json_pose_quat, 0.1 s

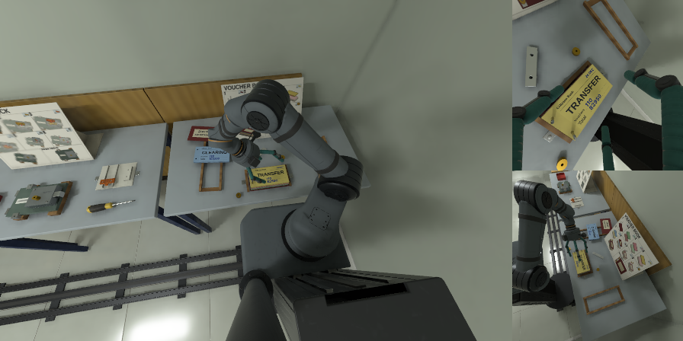R 376 51 124, -1 -61 -80, 0 -80 61, 128. Base. Camera 4 157 808, 47 -6 -88, -13 -99 0
{"arm": {"position": [0.376, 0.051, 0.124], "rotation": [0.319, 0.948, 0.000, -0.005], "gripper": 0.128}, "base": [0.000, 0.000, 0.000]}

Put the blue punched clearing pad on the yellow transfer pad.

{"arm": {"position": [0.376, 0.053, 0.124], "rotation": [0.321, 0.947, 0.000, -0.005]}, "base": [-0.002, 0.038, -0.030]}
